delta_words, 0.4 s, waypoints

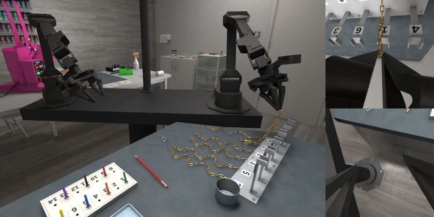R -254 218 662, 57 82 -11, -23 2 -97, 66. L 380 217 554, 25 79 -56, 92 0 40, 6. Camera 1180, 0 37 93, 100 0 0

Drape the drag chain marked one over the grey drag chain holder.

R tipaway 0 L right 0 close 6
